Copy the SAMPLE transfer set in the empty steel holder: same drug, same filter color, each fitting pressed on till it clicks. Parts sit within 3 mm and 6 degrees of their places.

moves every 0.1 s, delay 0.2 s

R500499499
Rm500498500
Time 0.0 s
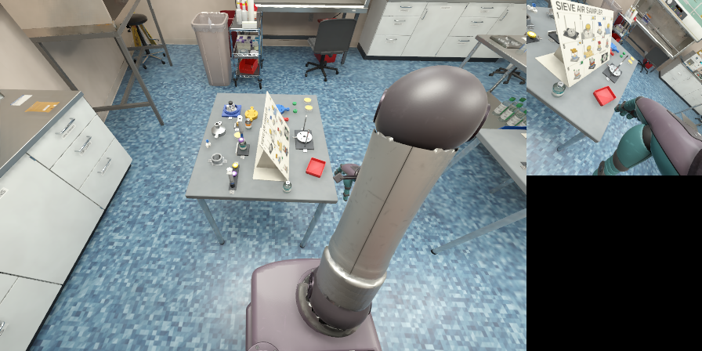C553 R576663359500600500497500600096t515488623i521606624m504606625r487607622l472604602e547537299

Ri498500500m500481499r500489501l500498501
Ri496500500m500456485r500458494l502476507
Ri495500500m502445462r502437467l506446496
Rm502460457r503450448l507440468
Ri498500500m502483470l505462455
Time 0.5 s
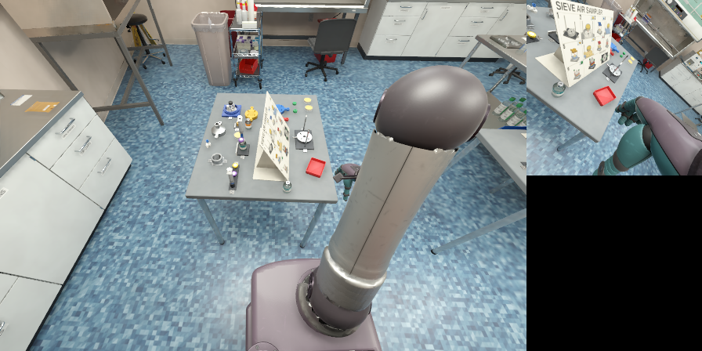C553 R576663359500600500497500600086t515488623i518605624m504571617r487576620l473588608e547537299

Rl501489465
Rm500499494l500500486
Rt500501500i500499500m500500495r500501495l500501494
R496503502500502500500t500512501i500489501
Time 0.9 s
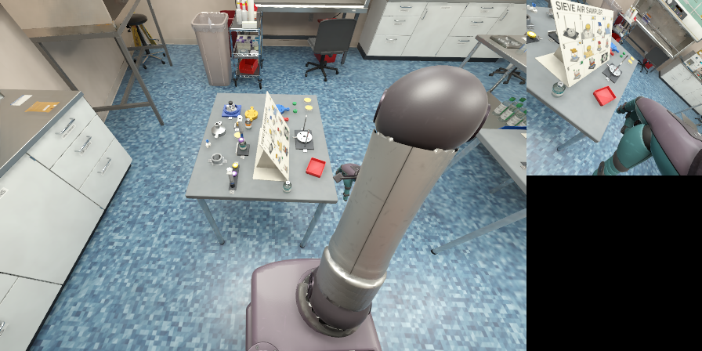C553 R576662359500600500497500600072t515488623i515605624m506543579r490539571l478538564e547536299

R488508507500505500500t500515501i500487501
R478515514500510500500t500515501i500485501
R469521520500514500500t500513500i500487500
R461527525500517500500i500491500r500500499
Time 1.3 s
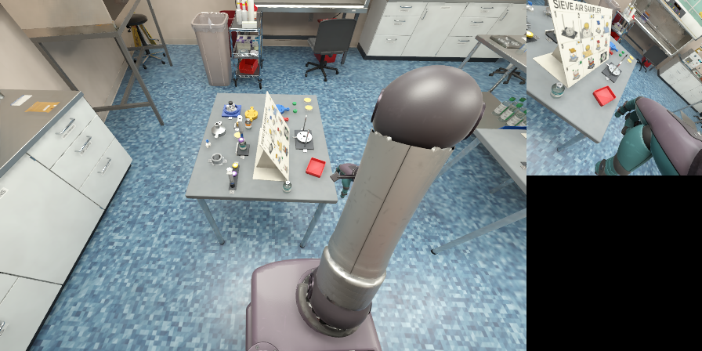C553 R574664361500600500500500600053t515501624i515593625m506543574r490540566l479539560e546537300

R456530528500519500500t501526497i501475497m500500497r500500497l501501498
R453532530500521500500t500510500i500490500m500500499r500500499l500501499
R452533531501522499500t500497500i500504500m500500501r500500501l500500501
R452533532501522499500l500500501
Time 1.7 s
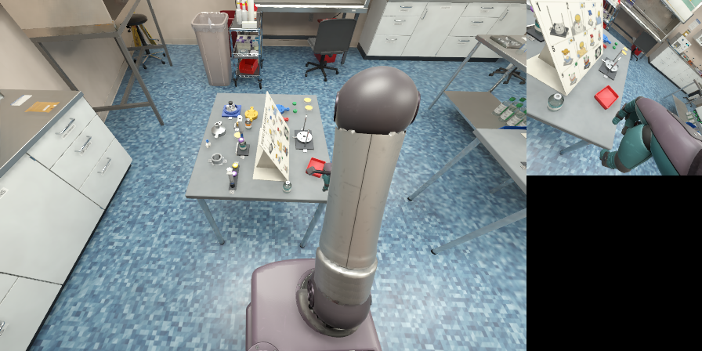C553 R562673369499600499519501598022t515521624i516571624m506544573r490540565l479539559e538542310

R451533532501522499500i499508500
R453531532501521500500
R456530529501520500500
R461526526501517500500
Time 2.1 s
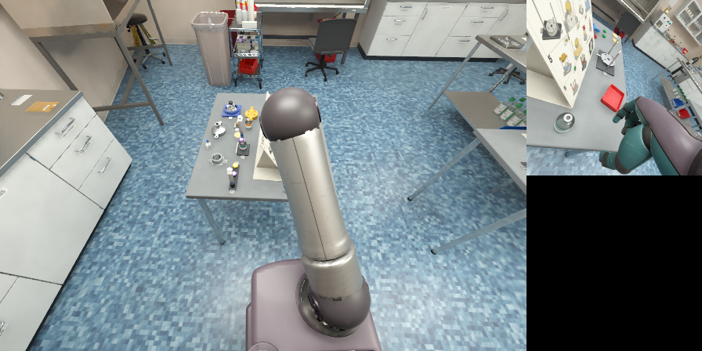C553 R547684380500600499543501590035t515513624i515581625m506543574r490540566l479539560e512554320

R468522521501514500500
R478515514501510500500
R488508507
hold
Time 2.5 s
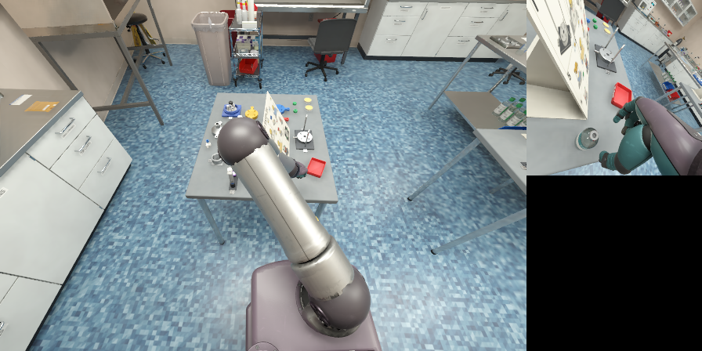C553 R534693389500600500559500580035t515512624i515581625m506544574r490540566l479539560e492569321

R500500500
hold
hold
hold
hold
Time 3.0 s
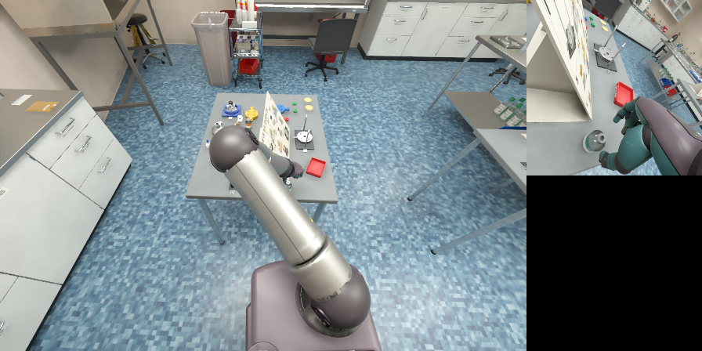C553 R532694390500600500562500578035t515512624i515581625m506544574r490540566l479539560e487574320

R502499499
hold
R502499498
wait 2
R501499499
hold
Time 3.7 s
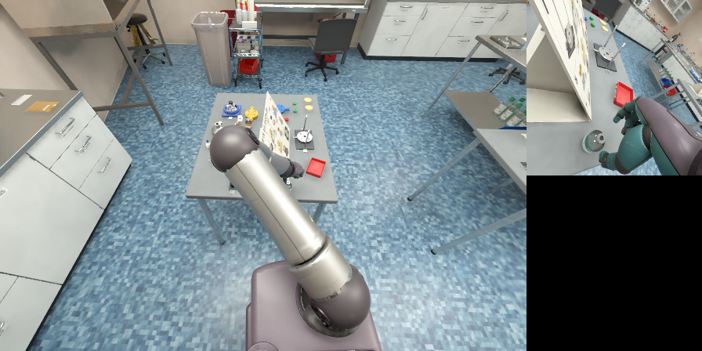C553 R532694390500600500562500578035t515512624i515581625m506544574r490540566l479539560e487574320

R501501499
R501509500
R500518500
R500527500
R500531500
R501530499
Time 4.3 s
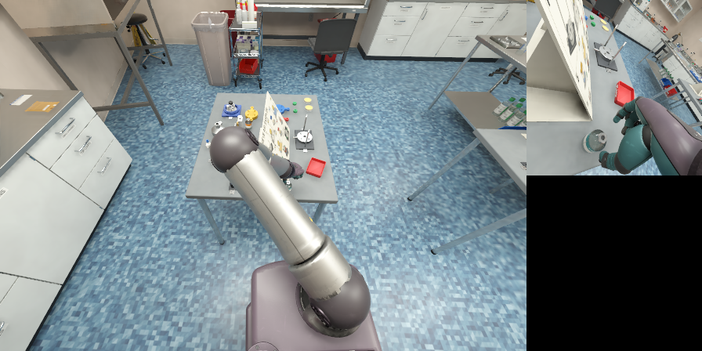C553 R532697390500600500562500578035t515512624i515581625m506544574r490540566l479539559e486576322

R501524499500500500500
R501515499
hold
hold
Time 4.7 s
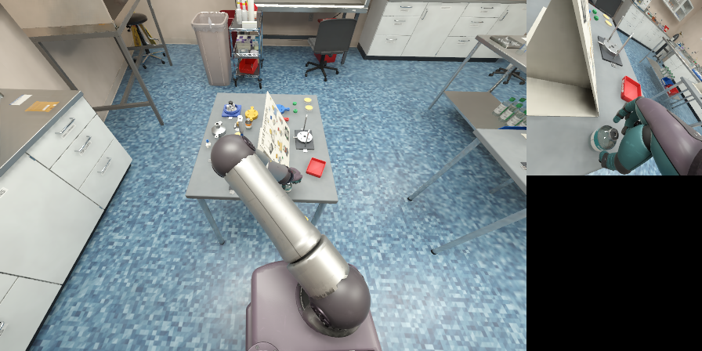C553 R532706390500600500562500578035t515512624i515581625m506544574r490540566l479539559e485584325

hold
Rt500502500i500499500
Rt500506500i500495500
hold
Ri500495500
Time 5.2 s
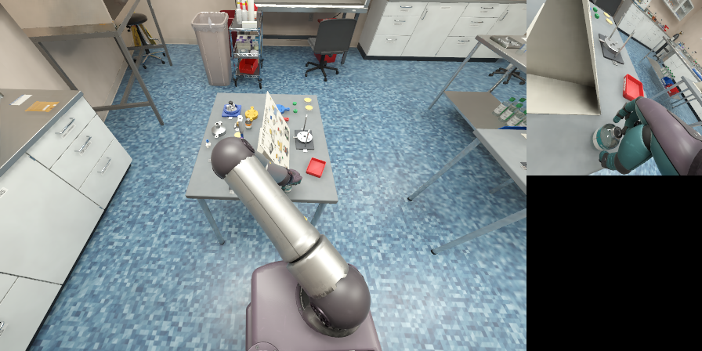C553 R532708390500600500562500578034t515513624i515581625m506544574r490540566l479539559e484586325

Rt499504500i500496500
Ri500496500
Rt500503500i500496500
Rt501500500i500496500
Rt500502500i500498500
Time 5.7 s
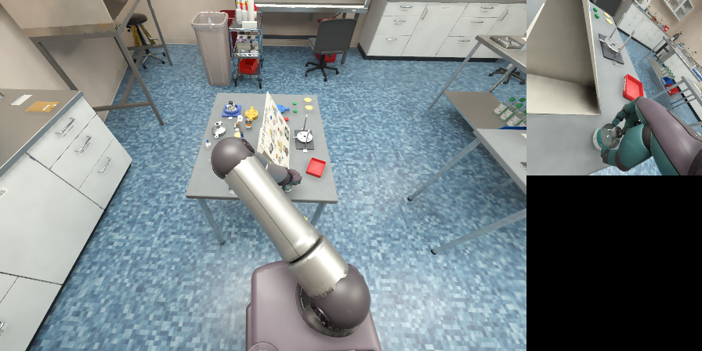C553 R532708390500600500562500578025t515519624i515574625m506543574r490540566l479539560e484586325

Rt501508499i501492499m500500498r500500498l500500499
R501499499t501515497i502487497m500500497r500500497l501500497
Rt501516497i502486497m500500497r500500497
Rt501516497i502485497m500500497r500500497l501500497
Rm500500497r500500497
Rm500500497r500500497l500500498
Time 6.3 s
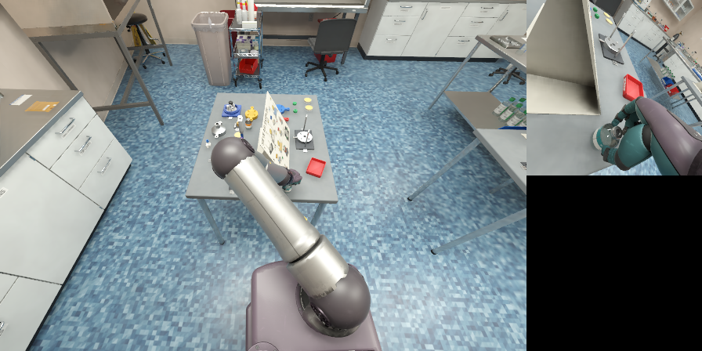C553 R532708390500600500562500578022t515521624i516572625m506543572r490540563l479539557e484586325

Rm500500497r500500497l500500498
hold
R501497499m500500497r500501497l500501498
R502486498
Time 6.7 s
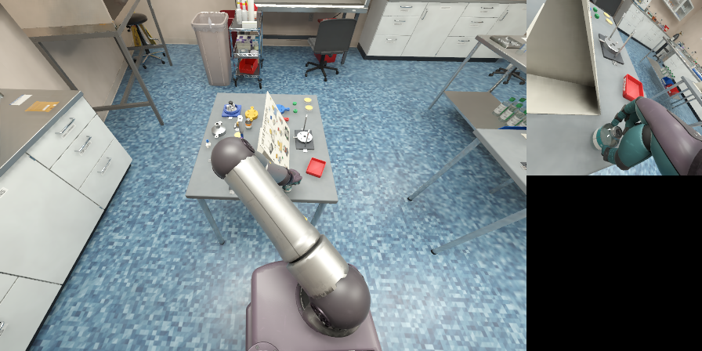C553 R532708390500600500562500578022t515521624i516572625m506544568r490540560l479539554e484586325

R503473495m500500497l500501498
R507459489m500501498r499501499
R511449482
R514442476500499500500
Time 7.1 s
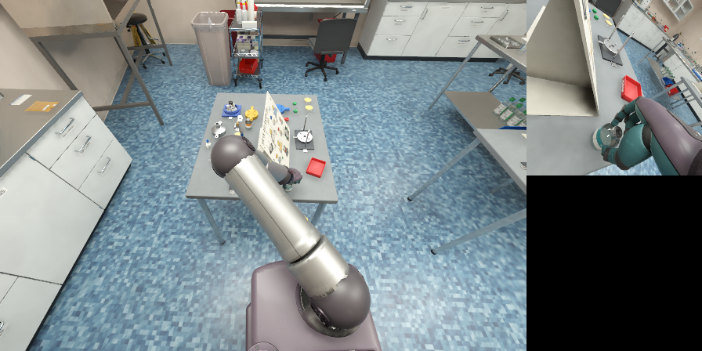C553 R532705390500600500562500579022t515521624i516572625m506544565r491541557l479540552e485583324

R517438472m500501499r500502499l500501499
R518436469
R519436468499499500500
R518439469499498500500
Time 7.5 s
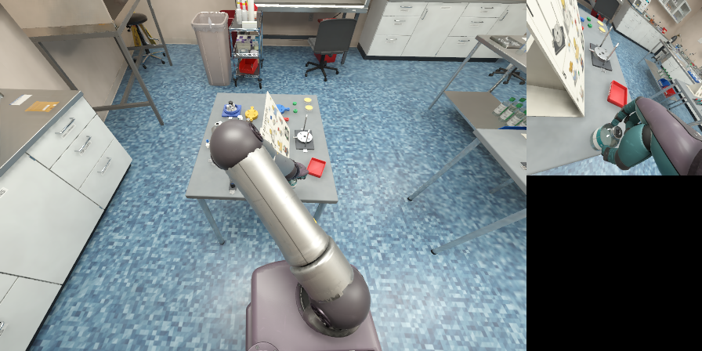C553 R536687384500600501561499579022t515521624i516572625m506545563r490542556l478541551e489566316

R518444471
R515453475
R512463480500499500500
R508477487
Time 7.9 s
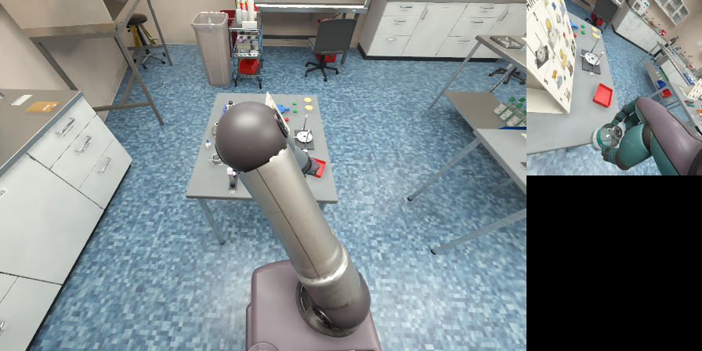C553 R542666374500600500560500580023t515521624i516572625m506545562r490543556l478542551e498548301

hold
hold
hold
hold
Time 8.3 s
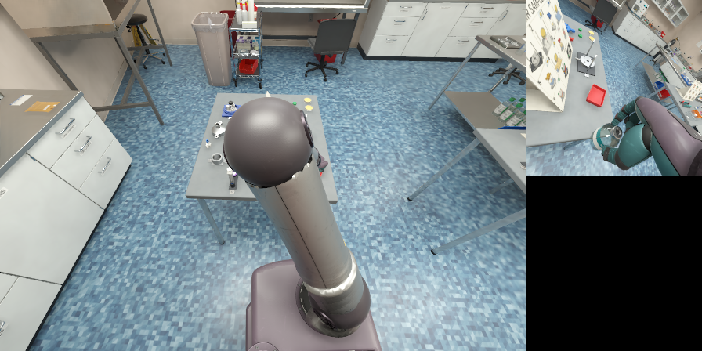C553 R544657369500600500559500580023t515521624i516572625m506545562r490543556l478542551e502541292

B500501500
B501505499
B501511497
B502516495
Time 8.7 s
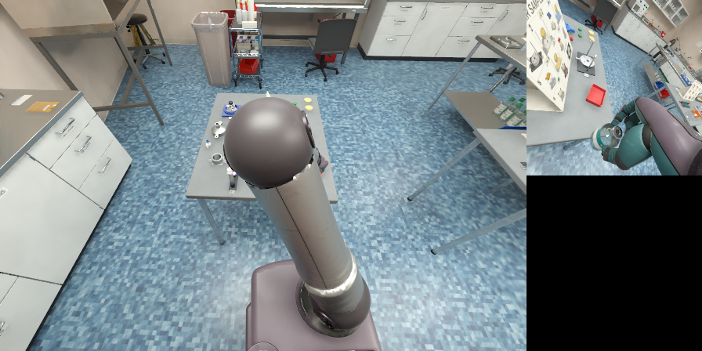C553 R544657369500600500559500580023t515521624i516572625m506545562r490543556l478542551e502541292

B502521494
B503527492
B503532491
Rt503516497 B504536490
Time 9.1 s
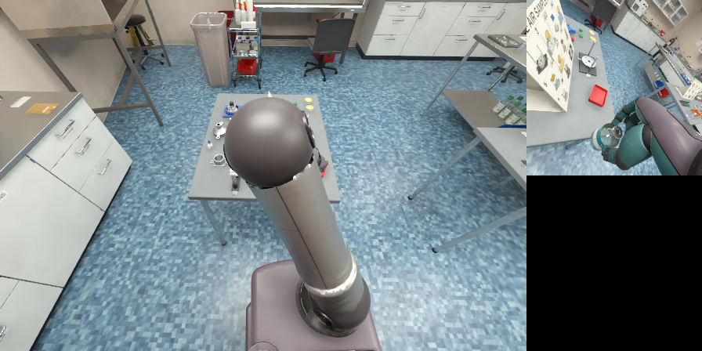C553 R544657369500600500559500580023t515521624i516572625m506545562r490543556l478542551e502541292

B505540489
B506544487
B506548486
B506552485
